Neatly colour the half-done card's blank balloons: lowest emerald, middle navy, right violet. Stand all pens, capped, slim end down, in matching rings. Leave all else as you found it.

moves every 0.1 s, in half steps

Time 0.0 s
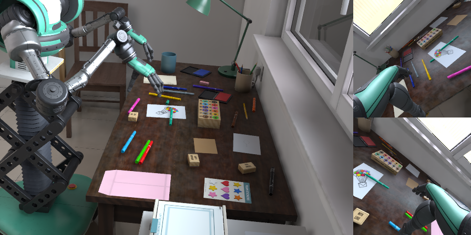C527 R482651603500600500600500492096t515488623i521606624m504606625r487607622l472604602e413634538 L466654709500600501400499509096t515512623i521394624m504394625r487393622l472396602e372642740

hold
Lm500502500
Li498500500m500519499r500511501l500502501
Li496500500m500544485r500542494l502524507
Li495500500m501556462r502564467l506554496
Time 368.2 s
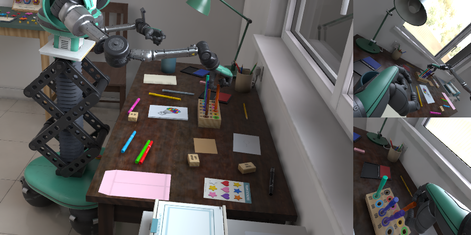C527 R558660643504600506585493552010t518529606i518564607m506544573r491540564l478540557e454618615 L483647771495518402400500505014t517474607i518433608m506456574r490460566l478461559e381649799

Rm500500501
R500496500
R500480500
R500460500
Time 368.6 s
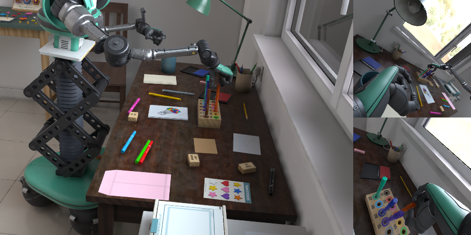C527 R558658643504600506585493552010t518529606i518564607m506544574r490540566l479539559e454618615 L483647771495518402400500505014t517474607i518433608m506456574r490460566l478461559e381649799

R500450500
R498450501
R500458500
R500470500
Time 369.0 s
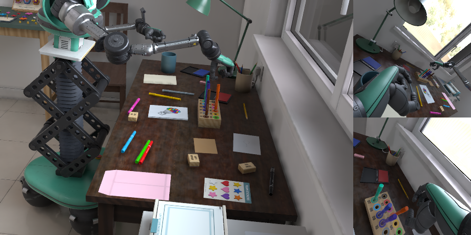C527 R558649643504600506585493552010t518529606i518564607m506544574r490540566l479539559e454615614 L483647771495518402400500505014t517474607i518433608m506456574r490460566l478461559e381649799

R500484500
hold
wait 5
R498502501
hold
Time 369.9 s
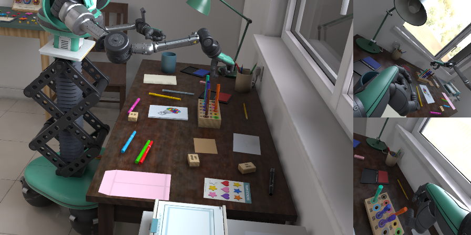C527 R558648643504600506585493552010t518529606i518564607m506544574r490540566l479539559e455614614 L483647771495518402400500505014t517474607i518433608m506456574r490460566l478461559e381649799

R500500500
hold
R500496500 L500498500
R500486500e498492504 L500488500e501496492
R500468500499500498500e498482514 L500470500e504486485
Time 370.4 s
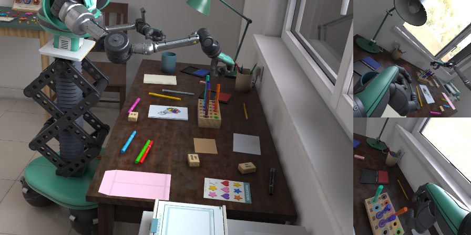C527 R558647643504600506585493552010t518529606i518564607m506544574r490540566l479539559e455614614 L483646771495518402400500505014t517474607i518433608m506456574r490460566l478461559e381649799

R500450500e499470523 L499454498e506472484
R497444500e499462526 L497444500e506466488
R497448500e500460524 L498446501e504464492
R500456500e501460522 L500454500e504462492
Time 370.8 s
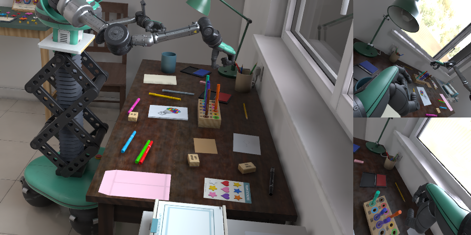C527 R558636643505600506585493552010t518529606i518564607m506544574r490540566l479539559e455606619 L482636771495517402400500505014t517474607i518433608m506456574r490460566l478461559e382643796

R500462500e500460520 L502460499e503462493
R500464500e499460523 L502462499e504462492
R500472500e499462523 L500470500e503462490
R500490500501500502500e500478520 L500486500e503476490
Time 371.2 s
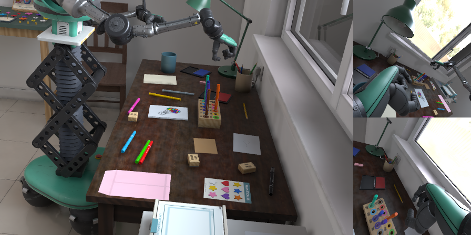C527 R558629643505600506585493552010t518529606i518564607m506544574r490540566l479539559e455598623 L483629771495517402400500505014t517474607i518433608m506456574r490460566l478461559e383635795

R500502500e501494512
hold
hold
hold
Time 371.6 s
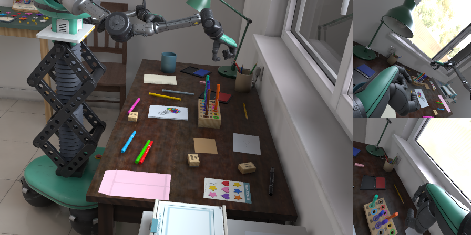C527 R558629643504600506585494552010t518529606i518564607m506544574r490540566l479539559e455597625 L483628771495517402400500505014t517474607i518433608m506456574r490460566l478461559e383634794

R487504499495506503500t500498500i500503500
R473514500491512509500i499503500
R450530499486518515500
R433540499481524518500t500499500
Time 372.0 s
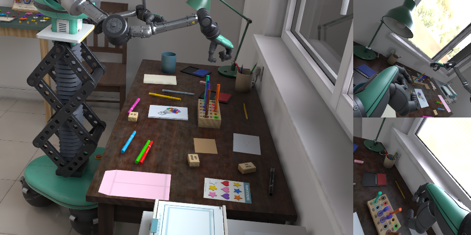C527 R553632643499600501589501546013t518527606i517567608m506544574r490540566l479539559e451601622 L483628771495517402400500505014t517474607i518433608m506456574r490460566l478461559e383634794

R415550504478528518500
R406552513479528515500
R401554519482526513500
R400552522484524509500
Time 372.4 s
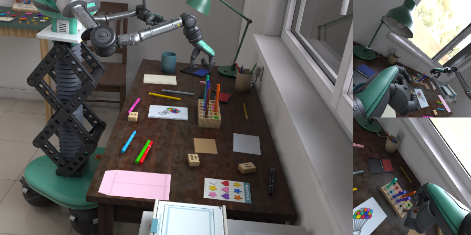C527 R534643644488598488595515527014t518527606i517567608m506544574r490540566l479539559e440610615 L483628771495517402400500505014t517474607i518433608m506456574r490460566l478461559e383634794

R400552525485520506500
R401552527487518502500
R402552531490518500500
R401552534492518499500
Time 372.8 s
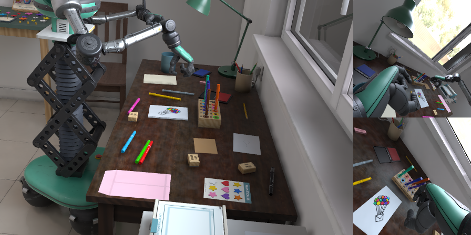C527 R513653649484597481598518511014t518527606i517567608m506544574r490540566l479539559e427618610 L483628771495517402400500505014t517474607i518433608m506456574r490460566l478461559e383634794

R404552537493516497500
R406552540495516496500
R408552543498516494500
R408554543500516490500
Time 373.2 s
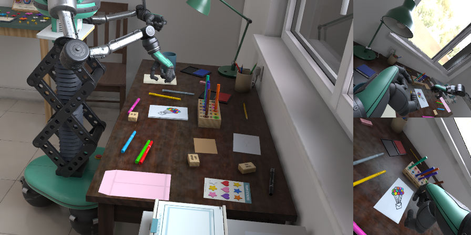C527 R494664657486597480599514499014t518527606i517567608m506544574r490540566l479539559e414623609 L483628771495517402400500505014t517474607i518433608m506456574r490460566l478461559e383634794

R409556545505516489500
R414558549508516487500
R421558551514516485500e436514507
R430558550518516484500
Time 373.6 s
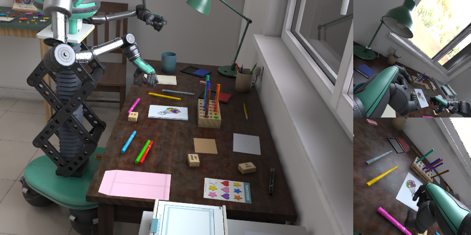C527 R476676667493599487599506488014t518527606i517567608m506544574r490540566l479539559e400627610 L483628771495517402400500505014t517474607i518433608m506456574r490460566l478461559e383634794

R449552542520516486500
R467544533519514489500
R486534518513508493500
R496528505505504497500
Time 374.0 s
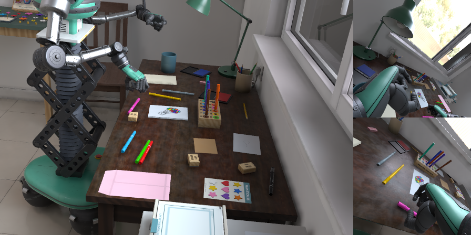C527 R469684674500600499598500480014t518527606i517567608m506544574r490540566l479539559e391629612 L483628771495517402400500505014t517474607i518433608m506456574r490460566l478461559e383634794

hold
R500506500
hold
hold
R506506505
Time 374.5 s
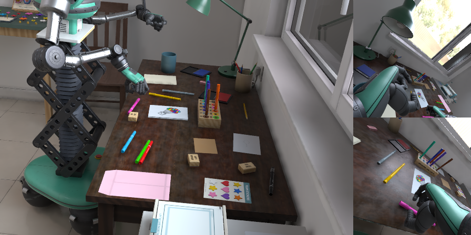C527 R469687674501600500598499479014t518527606i517567608m506544574r490540566l479539559e391629612 L483628771495517402400500505014t517474607i518433608m506456574r490460566l478461559e383634794

R510516510
R512526513
R511532512
R507532507
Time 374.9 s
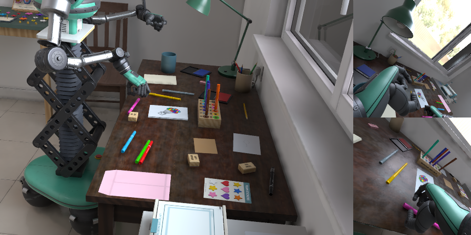C527 R471692676501600499598499479014t518527606i517567608m506544574r490540566l479539559e392631616 L483628771495517402400500505014t517474607i518433608m506456574r490460566l478461559e383634794

R502528503
R500522500
R500516500
hold
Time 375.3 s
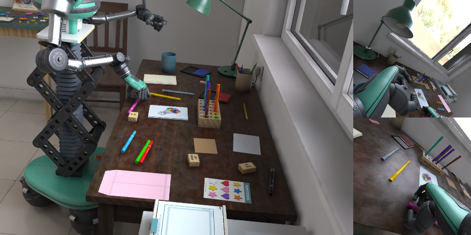C527 R471697677501600499598499479014t518527606i517567608m506544574r490540566l479539559e392632617 L483628771495517402400500505014t517474607i518433608m506456574r490460566l478461559e383634794

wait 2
R500500500
hold
R500502500
R500502500
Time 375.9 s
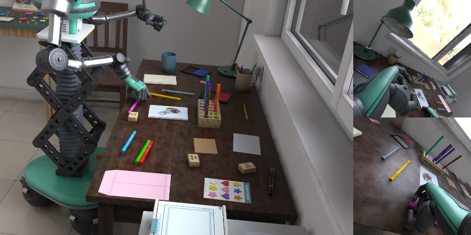C527 R471697677501600499598499479014t518527606i517567608m506544574r490540566l479539559e392632618 L483628771495517402400500505014t517474607i518433608m506456574r490460566l478461559e383634794

R500502500
R500502500
hold
R500502500
hold
Ri500500501
R500502500500498500500t499500501
hold
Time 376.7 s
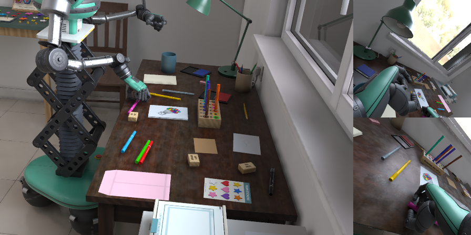C527 R472697677501600500598499480014t517527606i517567607m506544574r490540566l479539559e392632618 L483628771495517402400500505014t517474607i518433608m506456574r490460566l478461559e383634794

Ri500501501
hold
R500500500t500499500
Rt500505500i500495500
R500498500
hold
